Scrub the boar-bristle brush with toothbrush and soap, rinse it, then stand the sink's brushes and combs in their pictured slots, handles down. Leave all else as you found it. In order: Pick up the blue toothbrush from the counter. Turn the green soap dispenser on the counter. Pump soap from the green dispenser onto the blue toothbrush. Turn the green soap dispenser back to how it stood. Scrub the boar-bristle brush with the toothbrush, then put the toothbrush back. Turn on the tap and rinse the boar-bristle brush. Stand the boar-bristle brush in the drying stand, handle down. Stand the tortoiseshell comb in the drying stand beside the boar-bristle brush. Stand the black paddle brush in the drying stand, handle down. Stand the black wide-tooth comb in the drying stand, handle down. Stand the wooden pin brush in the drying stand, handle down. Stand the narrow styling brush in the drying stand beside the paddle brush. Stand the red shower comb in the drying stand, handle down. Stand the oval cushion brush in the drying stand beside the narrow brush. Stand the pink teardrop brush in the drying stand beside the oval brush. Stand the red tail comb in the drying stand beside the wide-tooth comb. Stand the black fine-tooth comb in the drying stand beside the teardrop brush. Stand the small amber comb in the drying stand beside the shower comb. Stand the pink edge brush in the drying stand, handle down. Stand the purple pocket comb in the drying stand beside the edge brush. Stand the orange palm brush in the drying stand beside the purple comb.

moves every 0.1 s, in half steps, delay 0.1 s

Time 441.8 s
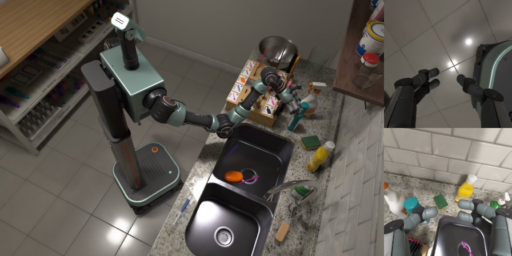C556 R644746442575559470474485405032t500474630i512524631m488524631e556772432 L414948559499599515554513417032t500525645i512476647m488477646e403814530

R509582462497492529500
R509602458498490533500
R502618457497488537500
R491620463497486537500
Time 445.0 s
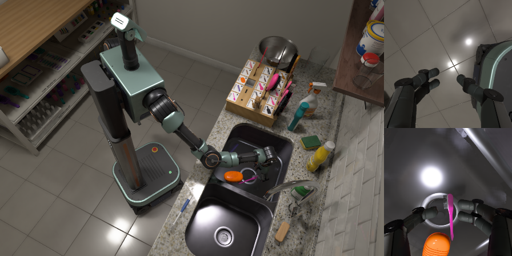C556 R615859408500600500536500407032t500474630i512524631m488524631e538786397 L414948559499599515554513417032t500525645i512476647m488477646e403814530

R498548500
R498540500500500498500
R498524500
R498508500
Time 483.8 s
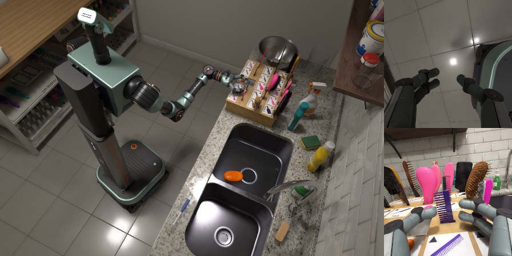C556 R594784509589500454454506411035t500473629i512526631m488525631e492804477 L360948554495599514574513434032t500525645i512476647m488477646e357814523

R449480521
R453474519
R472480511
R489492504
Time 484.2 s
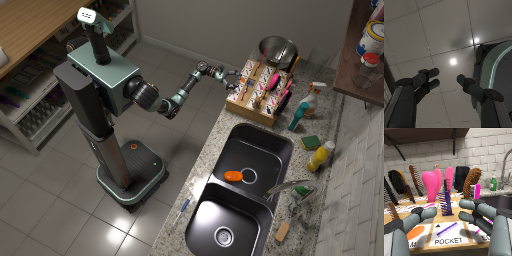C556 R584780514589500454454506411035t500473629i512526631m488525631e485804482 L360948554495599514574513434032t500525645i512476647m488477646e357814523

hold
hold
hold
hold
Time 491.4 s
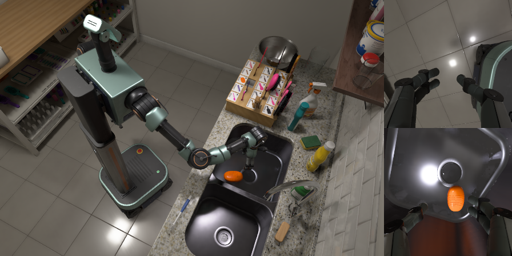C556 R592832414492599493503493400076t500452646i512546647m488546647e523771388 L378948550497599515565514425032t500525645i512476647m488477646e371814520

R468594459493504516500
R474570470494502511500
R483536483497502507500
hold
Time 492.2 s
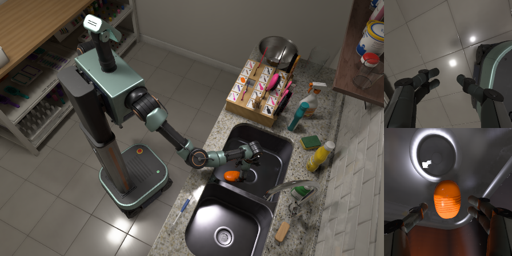C556 R585851406480597490502490401076t500452646i512546647m488546647e521780393 L378948550497599515565514425032t500525645i512476647m488477646e371814520

R500496500
hold
hold
hold
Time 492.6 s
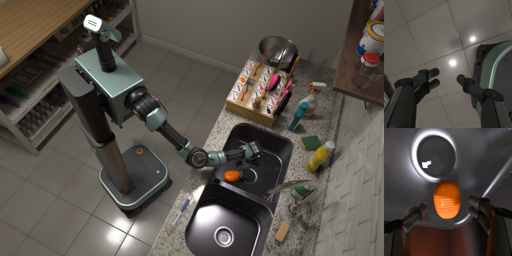C556 R585851406480597490502490401076t500452646i512546647m488546647e521780393 L378948550497599515565514425032t500525645i512476647m488477646e371814520

R498516500
R498536500498500500500
R498552500
R500552498498502500500
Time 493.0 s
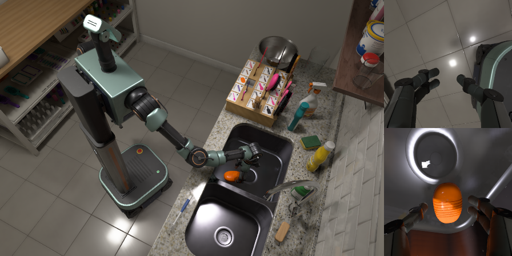C556 R585856406479597489502489401076t500452646i512546647m488546647e521782396 L378948550497599515565514425032t500525645i512476647m488477646e371814520

R500540498
R498524500
R498508500
hold
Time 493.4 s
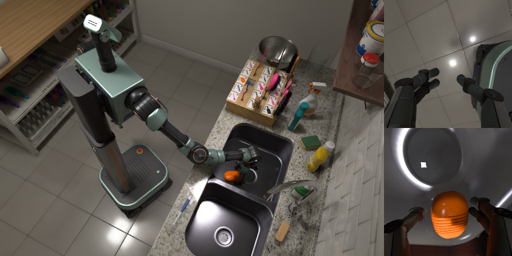C556 R585864406479597489501489401076t500452646i512546647m488546647e522785402 L378948550497599515565514425032t500525645i512476647m488477646e371814520

hold
Rt500505500i500495500m500495500
hold
Ri500495500m500495500
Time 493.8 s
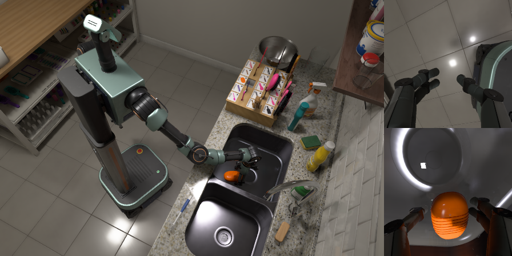C556 R586864406479597489501489401072t500454646i512544647m488544647e522785402 L378948550497599515565514425032t500525645i512476647m488477646e371814520

Rt500504500i500495500m500495500
Rt500504500i500495500m500495500
Rt500504500i500495500m500495500
Rt500505500i500495500m500495500
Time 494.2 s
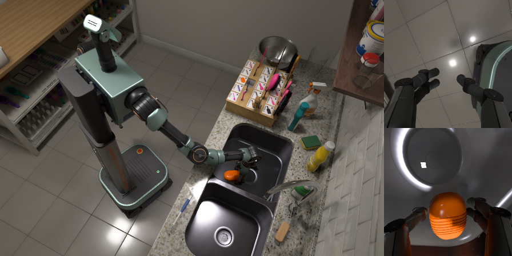C556 R586863406479597489501489401062t500459646i512538647m488538647e522785402 L378948550497599515565514425032t500525645i512476647m488477646e371814520

Rt500505500i500495500m500495500
Rt500500499i500495500m500499500
Rt500499500i500495500m500501500
Ri500495500
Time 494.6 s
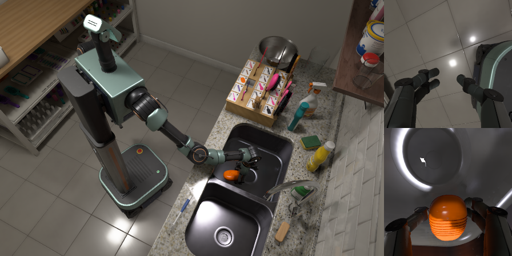C556 R586863406479597489501489401054t500462645i512533647m488535647e522785402 L378948550497599515565514425032t500525645i512476647m488477646e371814520

Ri500495500m500501500
Ri500495500
Ri500495500
Ri500495500
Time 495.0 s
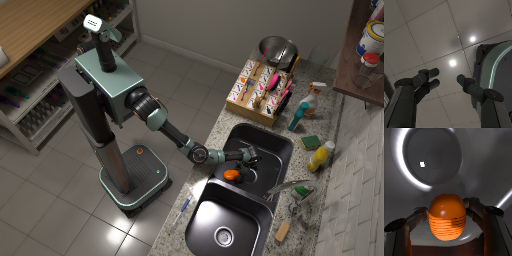C556 R586863406479597489501489401053t500461646i512527647m488536647e522785402 L378948550497599515565514425032t500525645i512476647m488477646e371814520

Ri500494500
Ri500494500
Ri500494500
Rt500505500i500497499m500496500
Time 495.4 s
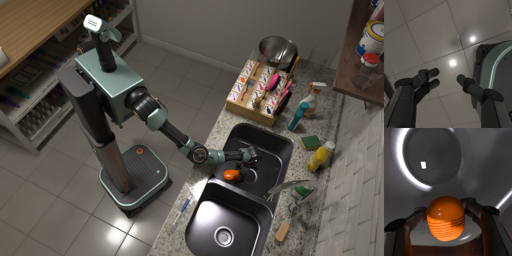C556 R586863406479597489501488401051t500461646i512521647m488536647e522785402 L378948550497599515565514425032t500525645i512476647m488477646e371814520

Rt500514498i500491497m500490499
Rt500523495i500485494m500483497
Rt500524493i500482493m500483496
Rt500523493i500481493m500483496
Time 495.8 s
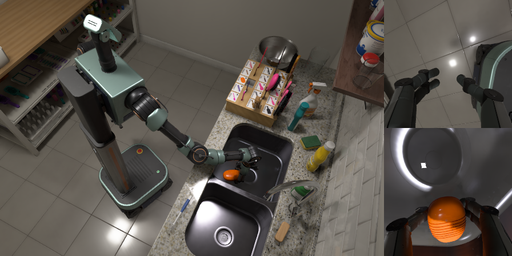C556 R586863406479597489501489401043t500465645i512521647m488531646e522785402 L378948550497599515565514425032t500525645i512476647m488477646e371814520

Rt500523494
hold
hold
R498482500
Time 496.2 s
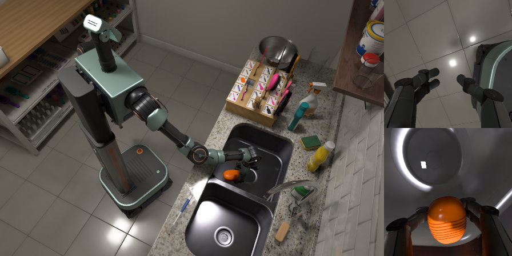C556 R586863406479597489501489401042t500466645i512521646m488530646e522785402 L378948550497599515565514425032t500525645i512476647m488477646e371814520

R498464500
R502442502500500498500
R508426509499500496500
R529402525500502490500
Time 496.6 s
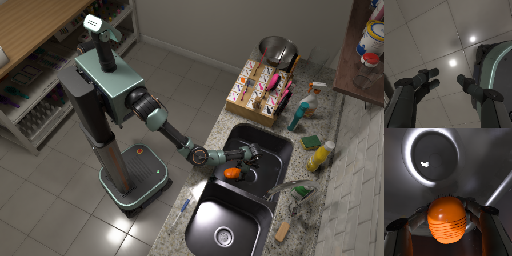C556 R586856406480597488501488401042t500466645i512521646m488530646e522783398 L378948550497599515565514425032t500525645i512476647m488477646e371814520

R546382542499506484500
R554372551498508480500
R552374551498508478500
R550370552499508474500
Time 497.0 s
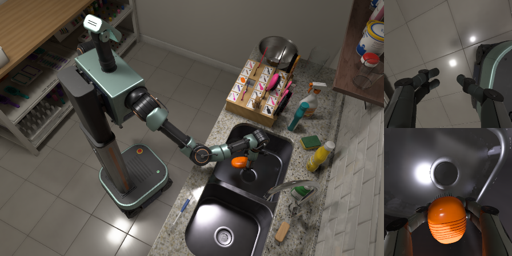C556 R596833414491599488495487401042t500466645i512521646m488530646e525777396 L378948550497599515565514425032t500525645i512476647m488477646e371814520

R546372551501508471500
R543370549504508469500
R541372547506508468500
R539370548506508464500
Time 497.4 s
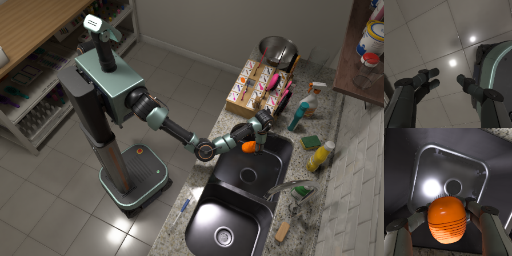C556 R607806424511599489487490401042t500466645i512521646m488530646e530771399 L378948550497599515565514425032t500525645i512476647m488477646e371814520

R535372548508510464500
R533370549509510462500
R531370549511510461500
R527370550511512461500
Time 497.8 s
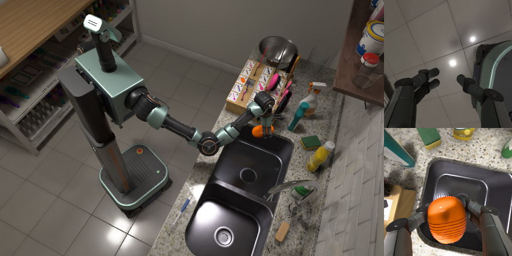C556 R616780434536593492479500402042t500466645i512521646m488530646e535767404 L378948550497599515565514425032t500525645i512476647m488477646e371814520

R523370551513514461500
R520370553513516461500
R516376552514516463500
R509394547513514469500
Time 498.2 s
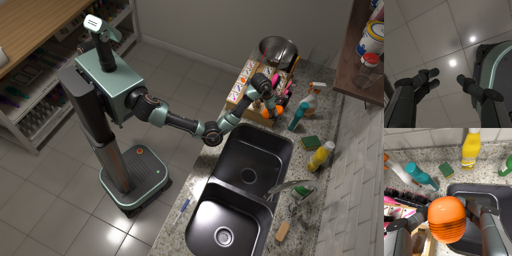C556 R621757443556582495472513405042t500466645i512521646m488530646e539763416 L378948550497599515565514425032t500525645i512476647m488477646e371814520

R504420536508512478500
R500454520504508487500
hold
hold
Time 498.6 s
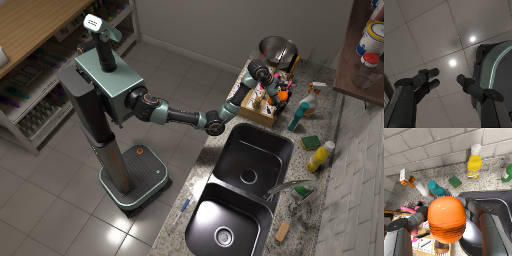C556 R623739451569572494467524409042t500466645i512521646m488530646e542760428 L378948550497599515565513425032t500525645i512476647m488477646e371814520

hold
hold
hold
R496498501
